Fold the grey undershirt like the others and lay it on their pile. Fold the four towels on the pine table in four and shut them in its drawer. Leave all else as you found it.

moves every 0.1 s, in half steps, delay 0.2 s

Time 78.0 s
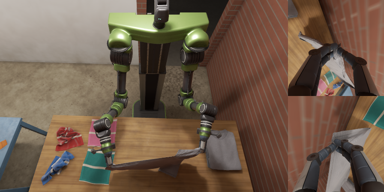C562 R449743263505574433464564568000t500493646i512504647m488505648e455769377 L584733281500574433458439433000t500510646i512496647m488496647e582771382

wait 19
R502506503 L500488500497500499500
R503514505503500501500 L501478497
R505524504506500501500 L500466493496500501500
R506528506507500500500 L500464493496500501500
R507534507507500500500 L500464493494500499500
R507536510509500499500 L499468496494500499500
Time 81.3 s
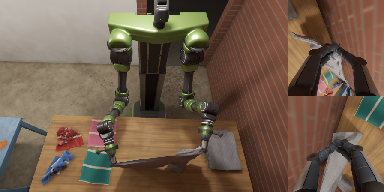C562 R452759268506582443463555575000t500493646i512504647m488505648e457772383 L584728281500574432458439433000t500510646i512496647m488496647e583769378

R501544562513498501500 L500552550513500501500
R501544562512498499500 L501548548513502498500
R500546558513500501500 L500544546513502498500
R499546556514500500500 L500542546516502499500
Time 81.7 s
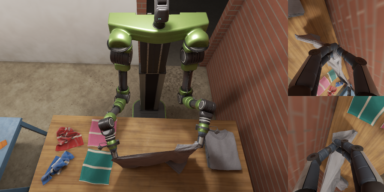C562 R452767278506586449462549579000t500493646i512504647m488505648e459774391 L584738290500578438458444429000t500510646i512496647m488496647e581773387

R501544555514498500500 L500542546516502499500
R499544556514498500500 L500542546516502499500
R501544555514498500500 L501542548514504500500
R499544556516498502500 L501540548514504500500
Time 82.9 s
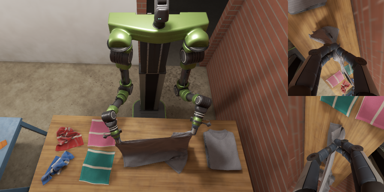C562 R452791306507596472459528587000t500493646i512504647m488505648e463778412 L583760313500592460453465419000t500510646i512496647m488496647e578778408

R501544555514498500500 L501540548516504499500
R501544555514498500500 L501540548516502499500
R501544555514498500500 L501542548516502499500
R499544556516498502500 L501542548516502499500
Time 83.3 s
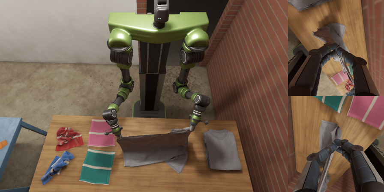C562 R452799315507598481458520588000t500493646i512504647m488505648e465779419 L584768321500595468452472417000t500509646i512496647m488496647e576778415

R498546554514498500500 L500542546516504499500
R498546554516498499500 L500542546517504500500
R498546554516496499500 L500542546519504499500
R501546555517496500500 L500544546520502501500
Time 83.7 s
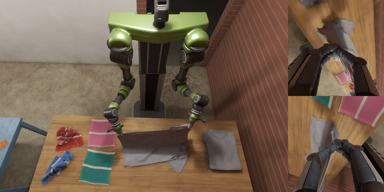C562 R452807325507599489457512589000t500493646i512504647m488505648e467778425 L584775329500597477450480416000t500509646i512496647m488496647e574778422

R500546553516496502500 L500542543519502499500
R500546553516496502500 L500544546520502501500t500471483
R498546554514496500500 L500542546519504499500
R499548556516496499500 L500544546520504501500
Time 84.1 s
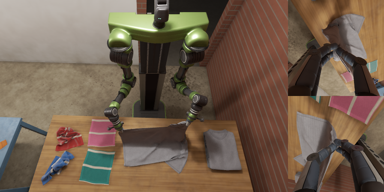C562 R452815334507600499455504589000t500493646i512504647m488505648e469778430 L583783337500599488449489415000t500509646i512496647m488496647e573778427

R500548553516496499500 L500544546519504499500
R500548553514496500500 L501544545519502499500
R500548553516496502500 L501542545519502499500
R500546553516496502500 L500542543520504501500
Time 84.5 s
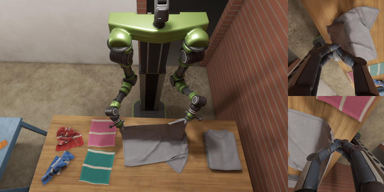C562 R452823343507599508453496588000t500493646i512504647m488505648e471777434 L583790344499600499447499415000t500509646i512496647m488496647e571777431

R499544549514496500500 L499542542520504501500
R500542546514496500500 L500540539517504500500
R500540543513496498500 L500536536516502499500
R500536539512498499500 L499532534514502500500
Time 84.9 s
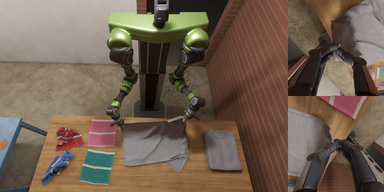C562 R452831352507598517451488586000t500493646i512504647m488505648e473776437 L583798352499599510445508417000t500509646i512496647m488496647e570777435

R500534536510498500500 L500530532514502500500
R499530534510498500500 L500528529513502501500
R499528530510498500500 L502524525510502500500
R499524527507498500500 L500522522509502499500
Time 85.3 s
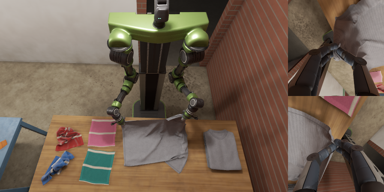C562 R452838359507597524449482584000t500493646i512504647m488505648e474776439 L583804358500598520444516419000t500509646i512496647m488496647e569776438

R500520522506498501500 L501518519507502500500
R501516519506498501500 L498514516507500500500
R501510512 L501508512
L500504507
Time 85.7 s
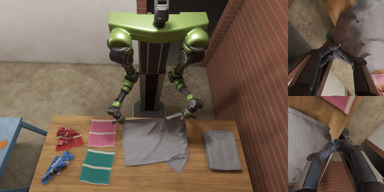C562 R452842363507595529448478583000t500493646i512504647m488505648e475775440 L583808362500597525443521420000t500509646i512496647m488496647e568776440

R499500503
hold
hold
hold
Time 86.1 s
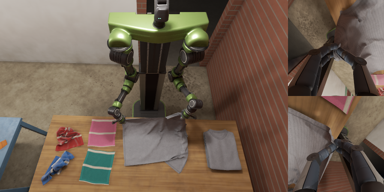C562 R452844365506595531448477582000t500493646i512504647m488505648e475775440 L583809363500596527443522421000t500509646i512496647m488496647e568775441

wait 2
R498492494497500499500 L501492494497500499500
R500484486494502499500 L500484486494500499500
R499476477493502500500 L500476478490500500500
R500472471493502500500 L501470473488498501500
R499466467491502501500 L500464468487498502500
R500460461490502500500 L500460464486498500500
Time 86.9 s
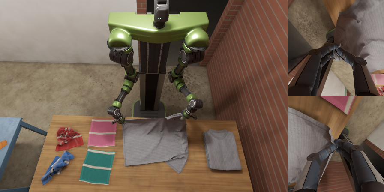C562 R452842363507596528449479583000t500493646i512504647m488505648e475775440 L583807361500597525443520420000t500509646i512496647m488496647e569776440

R500454457487504499500 L501454458483498500500
R499450452486504500500 L500450454480496499500
R497444446484504501500 L500444450478496500500
R500440442483504500500 L499438445476496500500
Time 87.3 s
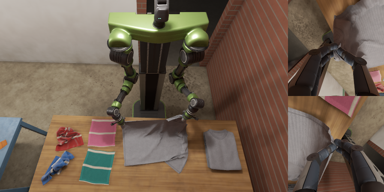C562 R452835356507597523450483585000t500493646i512504647m488505648e474776437 L583801355500599516444513418000t500509646i512496647m488496647e570777436

R500436440483504500500 L500434442476496500500
R501432437483504500500 L500432440474496501500
R501432437481504501500 L500432440474496501500
R499430438481506501500 L501432441474496501500
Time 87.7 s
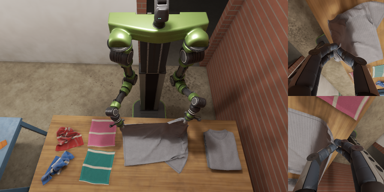C562 R452826346507599513452492587000t500493646i512504647m488505648e471777434 L583791345500600503446502416000t500509646i512496647m488496647e572778430

R499432438480506499500 L500430442474496501500
R499430438480506499500 L501430444474496501500
R500432440480504499500 L501430444474496501500
R500430440481504501500 L500430442476496500500
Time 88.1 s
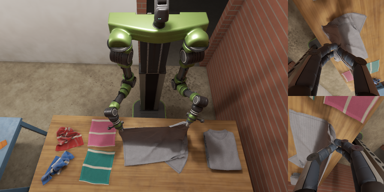C562 R452814335507600502455501589000t500493646i512504647m488505648e469778428 L583780334500599488448490415000t500509646i512496647m488496647e574778422

R499430438481504501500 L501430441476496500500
R500430435480504499500 L500430440477496501500
R498430433480502499500 L502430438478496503500
R500432435480502499500 L500430440479496502500
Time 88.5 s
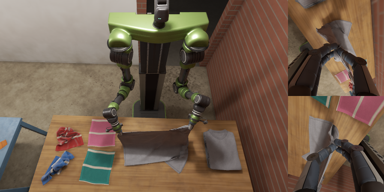C562 R452802324507599491457511589000t500493646i512504647m488505648e466778421 L583768323500597474450477416000t500509646i512496647m488496647e577778412

R500430432478502500500 L500430440479496502500
R501430434478504500500 L500430440477496501500
R501430434478504500500 L500430440478496503500
R500430435477504499500 L500428440478496503500
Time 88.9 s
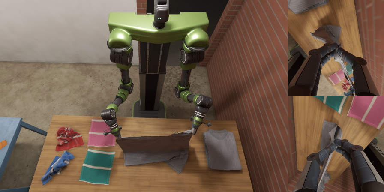C562 R452791312507598480458522588000t500493646i512504647m488505648e463778412 L583756312500593462452467419000t500509646i512496647m488496647e579777401

R499430438479502497500 L501428441479496502500
R498428441480502499500 L501426444478496500500
R498428443478502500500 L501426448477496501500
R500426447478504500500 L499424452477496501500
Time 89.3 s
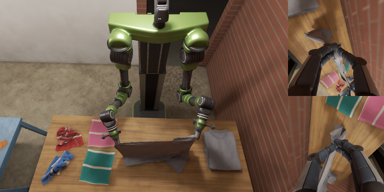C562 R452779300507594467460533586000t500493646i512504647m488505648e461777404 L583744301499587451455456422000t500509646i512496647m488496647e581774390

R500424454478504500500 L500424457478498503500
R499422460478504500500 L500422461479498502500
R501420466477502499500 L503420464479498502500
R500420468476502500500 L502418467478498500500
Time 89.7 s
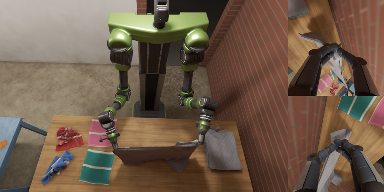C562 R452767289507590456462543582000t500493646i512504647m488505648e459776395 L583732291500580441457446428000t500509646i512496647m488496647e583771381

R503416472476502500500 L503418469477498501500
R504414473476502500500 L506416469477500501500
R506412474476502500500 L508416473478500500500
R508412476476502500500 L511412473478500500500
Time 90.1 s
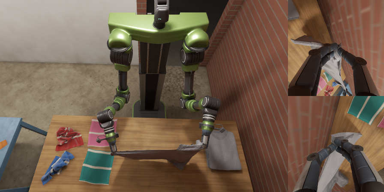C562 R452753283506583445463553576000t500493646i512504647m488505648e458774390 L583718285500573431458438434000t500509646i512496647m488496647e584766372

R510412479476502500500 L510414476478500500500
R511412481476502500500 L510414476478500500500
R510416483477502501500 L511418481480500499500
R510420486478502500500 L510422483483500500500
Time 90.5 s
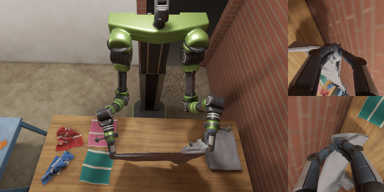C562 R453738278506575434464563568000t500493646i512504647m488505648e457772383 L585704279500564423458430442000t500509646i512496647m488496647e586761364

R509426492481502501500 L509428489483500500500
R508432494483502500500 L509434492484500501500
R508440497486500500500 L508442494486500500500
R506446498486500500500 L508448494488500501500
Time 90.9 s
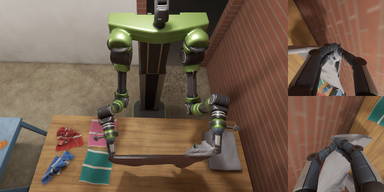C562 R455724275505566425464572560000t500493646i512504647m488505648e456769378 L586690275500555417458425450000t500509646i512496647m488496647e589755357

R506454498487500499500 L507456496490500500500
R504462499490502500500 L505464497493500500500
L503476501494500499500
hold
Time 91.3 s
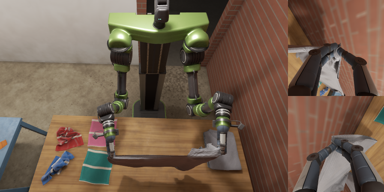C562 R456715274505559420464576554000t500493646i512504647m488505648e456767374 L588681274500549413458421455000t500509646i512496647m488496647e591750353

R501496504
hold
hold
hold
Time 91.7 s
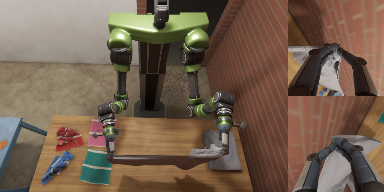C562 R457712273504557418465577553000t500493646i512504647m488505648e456767373 L588679273500547412457420457000t500509646i512496647m488496647e591749352

hold
hold
hold
hold
